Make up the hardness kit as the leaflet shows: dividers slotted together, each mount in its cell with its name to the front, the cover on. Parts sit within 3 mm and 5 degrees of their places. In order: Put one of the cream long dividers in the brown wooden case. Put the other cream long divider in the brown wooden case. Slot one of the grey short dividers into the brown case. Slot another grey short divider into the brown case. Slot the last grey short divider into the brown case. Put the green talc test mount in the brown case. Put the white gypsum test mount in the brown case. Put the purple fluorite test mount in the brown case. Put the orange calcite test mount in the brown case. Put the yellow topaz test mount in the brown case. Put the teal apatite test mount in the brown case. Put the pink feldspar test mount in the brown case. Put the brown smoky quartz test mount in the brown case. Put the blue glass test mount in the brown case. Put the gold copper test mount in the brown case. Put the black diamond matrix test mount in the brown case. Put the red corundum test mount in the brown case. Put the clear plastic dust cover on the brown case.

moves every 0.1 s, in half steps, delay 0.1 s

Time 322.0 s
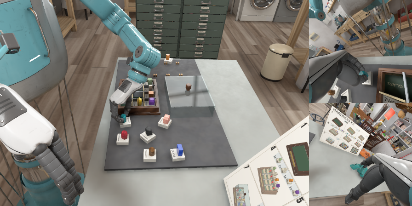C538 R464572299500600500586500450096t515488623i521606624m504606625e387563286 L476634401500600500567500574012t516467624i521441625m504440625e463577479

L500474500
L503448500500498500500
L507432504500494500500
L513430506500488500500
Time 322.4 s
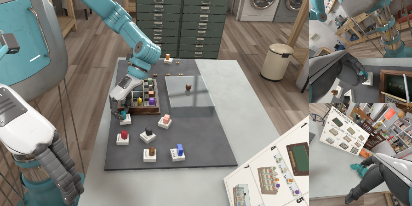C538 R464572299500600500586500450096t515488623i521606624m504606625e387563286 L476626401500600500566500575012t515467624i521441625m504440625e465575481

L525452514502476501500
L538480520499464502500
L551496530499450502500
L560500538500438500500
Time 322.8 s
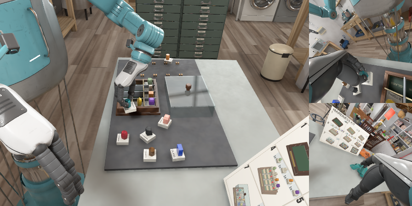C538 R464572299500600500586500450096t515488623i521606624m504606625e387563286 L481618404500600500553500585012t515467624i521441625m504440625e465571485

L563500546500424500500
L564500552500414500500
L558500555501408498500e453482552
L551500557501404498500e444496541
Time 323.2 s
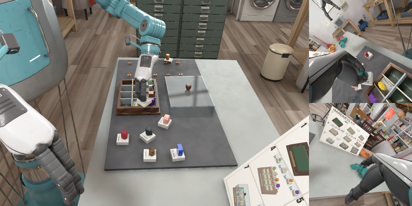C538 R464572299500600500586500450096t515488623i521606624m504606625e387563286 L494618413499600500503500600012t515467624i521441625m504440625e459566497

L537500558498404499500e434512531
L526502559498404499500e425532515
L515502560501402498500e413550494
L505500562503402500500e409562475
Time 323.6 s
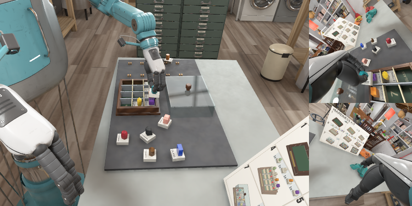C538 R464572299500600500586500450096t515488623i521606624m504606625e387563286 L503618425500600499438501579012t515467624i521441625m504440625e446568503

L491500563501402498500
L480502564501402498500
L468500562503404500500
L459500560502408501500
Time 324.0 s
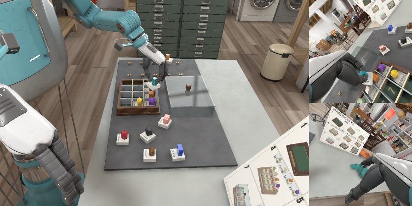C538 R464572299500600500586500450096t515488623i521606624m504606625e387562286 L501618440501600499401501511012t515467624i521441625m504440625e423583493

L455500556502416501500
L453502549502428501500
L458504537502442501500e458516459
L463506529502454501500e471512470
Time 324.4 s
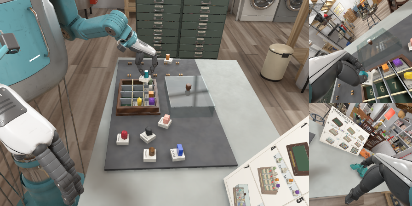C538 R464572299500600500586500450096t515488623i521606624m504606625e387562286 L493618450501600499408501461012t515467624i521441625m504440625e413588484

L472506518503470503500e480508478
L482504511502482501500
L492502503502492501500
L496502502
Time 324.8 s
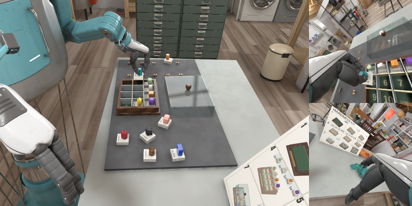C538 R464572299500600500586500450096t515488623i521606624m504606625e387562286 L487619455501600500421501439012t515467624i521441625m504440625e408590479

hold
hold
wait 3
L501504498501496498500
L500508497501494498500
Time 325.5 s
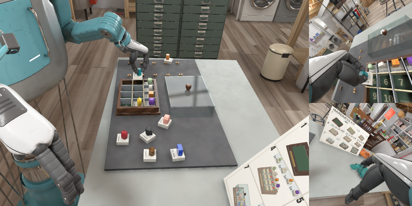C538 R464572299500600500586500450096t515488623i521606624m504606625e387562286 L487619455500600500421501439012t515467624i521441625m504440625e408590479

L498514499501494498500t502490497i500506498m500505498
L500518500
L500520500
L500520500
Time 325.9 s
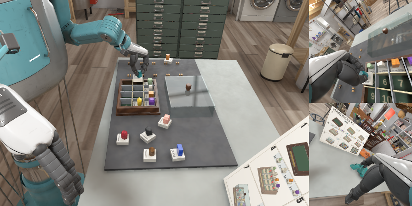C538 R464572299500600500586500450096t515488623i521606624m504606625e387562286 L487622455502600501423502436012t516467624i521441625m504440625e407590477

L498520499
L498522499
L500524500
L500522500
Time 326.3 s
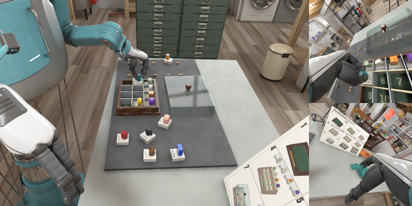C538 R464572299500600500586500450096t515488623i521606624m504606625e387562286 L487627455501600501423502436012t516467624i521441625m504440625e405590477

L500518500
L500514500
L500508500
L500504500
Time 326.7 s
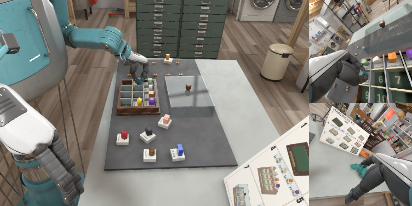C538 R464572299500600500586500450096t515488623i521606624m504606625e387562286 L487631455501600501423502436012t516467624i521441625m504440625e404590477

hold
hold
hold
Lt500495499i500503499m500502499
Lt500499500i500501500m500501500
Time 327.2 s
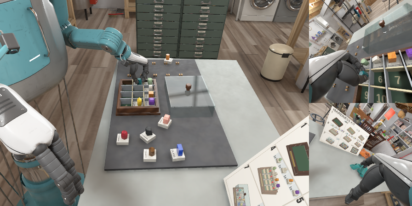C538 R464572299500600500586500450096t515488623i521606624m504606625e387562286 L487631455502600501423502436012t516468624i521441625m504440625e404590477

Lt500501500i500499500m500499500
Lt500501500i500498500m500498500
Lt500502500i500497500m500497500
Lt500502500i500496500m500497500
